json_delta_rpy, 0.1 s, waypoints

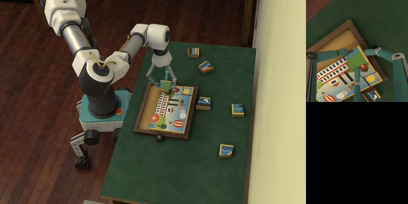R 389 -255 56, 0 -1 -100, 97 24 0, 49, tips 0 -32 199, 23 14 199, -29 18 199. Base. Camera 470 -1375 1354, -8 62 -78, 99 0 -10

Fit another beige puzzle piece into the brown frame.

{"arm": {"position": {"x": 0.3, "y": -0.3, "z": 0.1}, "grip": 0.20, "thumb": {"thumb_x": 0.0, "thumb_y": 5.3, "thumb_z": -1.0}, "index": {"index_x": -1.2, "index_y": -1.2, "index_z": -0.7}, "middle": {"middle_x": 6.9, "middle_y": -7.1, "middle_z": -1.9}}, "base": {"forward": 0.0, "left": -0.8, "turn_left": 0.0}}
